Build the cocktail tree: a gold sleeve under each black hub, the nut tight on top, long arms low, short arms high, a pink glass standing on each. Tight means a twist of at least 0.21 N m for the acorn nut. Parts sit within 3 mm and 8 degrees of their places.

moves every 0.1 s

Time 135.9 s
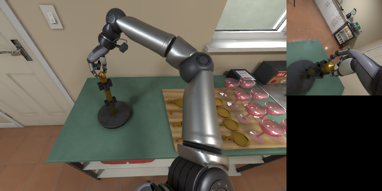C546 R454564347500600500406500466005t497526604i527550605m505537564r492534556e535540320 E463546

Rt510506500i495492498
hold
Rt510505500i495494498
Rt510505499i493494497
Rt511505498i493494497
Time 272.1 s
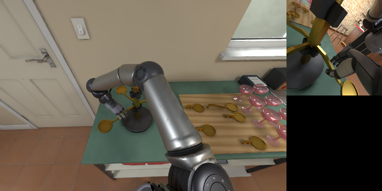C546 R470620336520597511571493429023t513521604i517557606m503557605r489558602e501546318 E463546

R497487498
R495475497500502500500
R493468497501510500500
R493469499501519499500
R495474503501530499500
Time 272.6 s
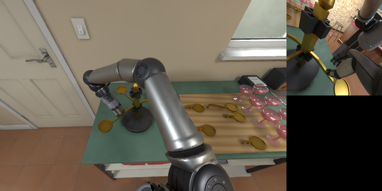C546 R468610336522597508560494420023t513521604i517557606m503557605r489558602e502543317 E463546

R497479507501536499500
R500484511501540500500
R502488513501540499500
R504491516501541499500
R506493518501541499500
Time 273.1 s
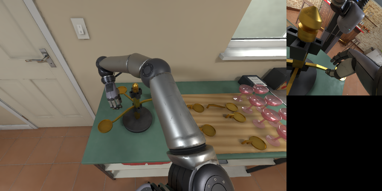C546 R469604341524597495503495400023t513521604i517557606m503557605r489558602e506545319 E463546

R508494521501541499500
R510495523501541499500
R512497525501540499500
R514499528501540499500
R516500531501540499500
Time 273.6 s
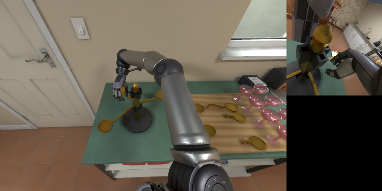C546 R473603353519597482443496418023t513521604i517557606m503557605r489558602e516547323 E463546

R517501533501540499500
R519503534500539499500
R519504534500536499500
R516504529500529499500
R512502521501521499500
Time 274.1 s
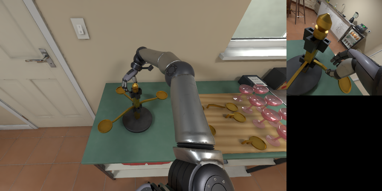C546 R481604367509596475409497459023t513521604i517557606m503557605r489558602e526550324 E463546

R507501511
R503500504500505500500
R501499500500501500500
R500499499
hold
B500500499
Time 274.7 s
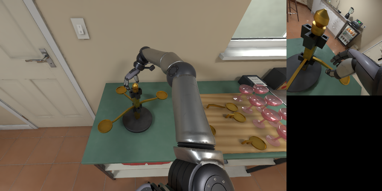C546 R482605369507596474406498465023t513521604i517557606m503557605r489558602e527550324 E463546

B500499490
B500496474
B499493457
B498491444
B498490437
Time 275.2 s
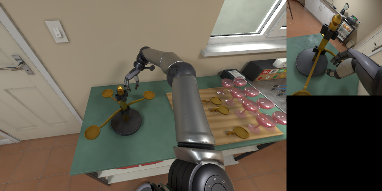C546 R482605369507596474406498465023t513521604i517557606m503557605r489558602e524550324 E463546

B499490437
B499491443
B499493455
B499496471
B500498487
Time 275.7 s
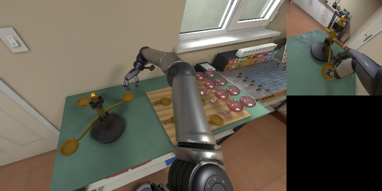C546 R482605369507596474406498465023t513521604i517557606m503557605r489558602e526550324 E463546

B502498486
B504495472
B506492454
B508490442
B508489437
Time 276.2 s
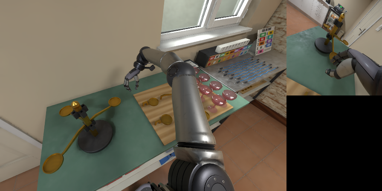C546 R482605369507596474406498465023t513521604i517557606m503557605r489558602e524550324 E463546

B508489438
B507490445
B506493458
B503496475
hold
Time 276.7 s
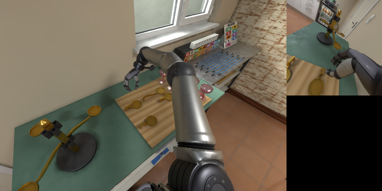C546 R482605369507596474406498465023t513521604i517557606m503557605r489558602e527550324 E463546

hold
hold
hold
hold
R505504506500505500500
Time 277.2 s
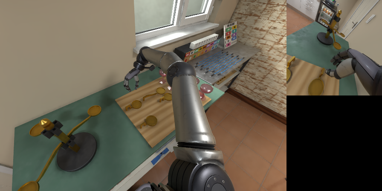C546 R482605369507596474406498465023t513521604i517557606m503557605r489558602e527550324 E463546

R511509513500512500500
R520516523500521500500
R527520530500527499500
R531523533499531499500
R533524533499533499500
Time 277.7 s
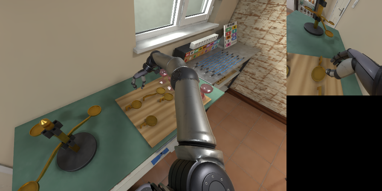C546 R492613381499596472400499500023t513521604i517557606m503557605r489558602e532556326 E463546

R534525532500534500500
R535526531500534499500
R534526529500535500500
R534527526500535499500
R532527523500533500500
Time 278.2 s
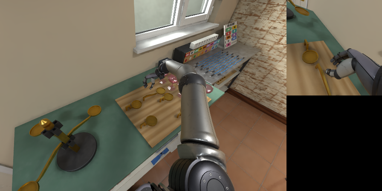C546 R507625395485596475414500551023t513521604i517557606m503557605r489558602e540562325 E463546

R529528519500530500500
R521526512500523500500
R512523506500516500500
R505514501
hold
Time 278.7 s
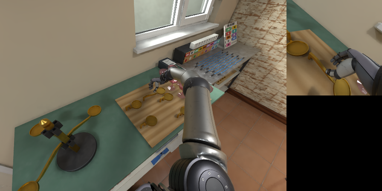C546 R513635399478596480432500573023t513521604i517557606m503557605r489558602e545565325 E463546

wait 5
R499498499
hold
hold
hold
R497511497500501499500
R494522494
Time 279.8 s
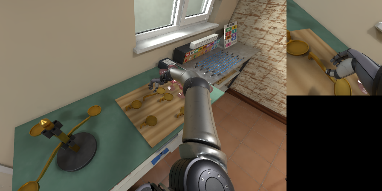C546 R513637399479596480432500573023t513521604i517557606m503557605r489558602e545565325 E463546

R493529493
R493527493
R495518495
hold
hold
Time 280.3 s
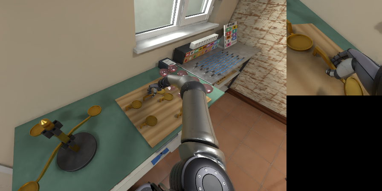C546 R511646397479596480432500573023t513521604i517557606m503557605r489558602e543570325 E463546

hold
Rt500504500i500495500m500496500r500495500
Rt500505500i500494500m500495500
Ri500494500r500494500
Rt500504500i500494500m500495500r500494500
Rt500504500i500494500m500495500r500494500
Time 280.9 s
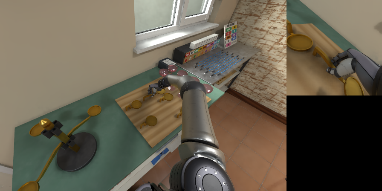C546 R511646397479596480432500573011t513527604i517550606m503551605r489550602e543570325 E463546

Rt500504500i500494500m500495500r500494500
Rt500504500i500493499m500495500r500494500
Rt499500500i500498499m500495500r500494500
Rm500495500
Rt500508498i500494498m500499499r501496499
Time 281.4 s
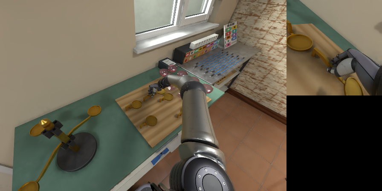C546 R511646397479596480432500573006t513527605i518546605m503544606r489543603e543570325 E463546

Rt502520493i499489496m500498498
Rt503530486i499484493m501495496r501496498
Rt504531485i498483492m501493496r501495498
Ri499482492
Rt503529486
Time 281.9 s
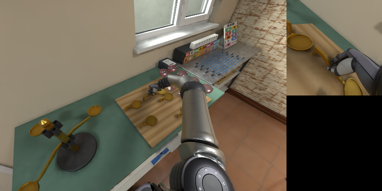C546 R511646397479596480432500573002t514530604i519545606m504544604r490542603e543570325 E463546

Ri498481491
Rm500494497
hold
R500496499
R500483499
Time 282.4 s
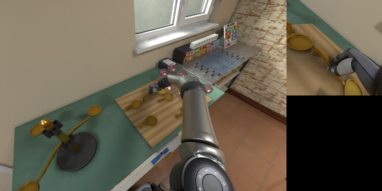C546 R511646397479596480432500573002t514530605i517545606m504544604r490542603e543570325 E463546

R500468499
R499458499
R500460498
R500473498
R500486499
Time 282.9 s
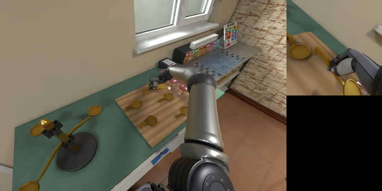C546 R511631397479596480432500574002t514530604i517545606m504544604r490542603e547560324 E463546

hold
hold
hold
hold
Re504504500
Rt501529486i499481491m500495498r501495498e510508497
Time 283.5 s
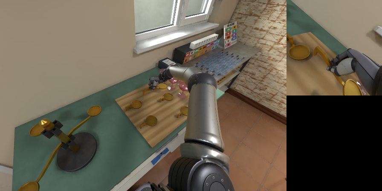C546 R511631397479596480432500573002t514530604i517545606m504544604r490542603e547560323 E463546

Re511511499
Re512512497
Re511512497
Re510513498
Re509513498
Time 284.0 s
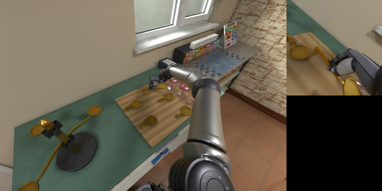C546 R511631397479596480432500573002t514530605i518545606m504544605r490542603e552564322 E463546

hold
hold
hold
hold
R498491489500501500500e516497492
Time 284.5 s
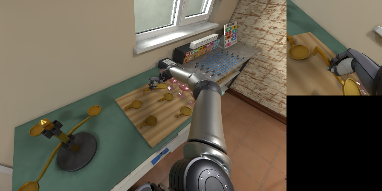C546 R511631397479596480432500574002t514530605i518545606m504544605r490542603e553566322 E463546

R496484478500503500500e530490483
R489480462501508499500
R481482449501511499500
R469486440502514500500r501494497
R461490438502515501500e535518473
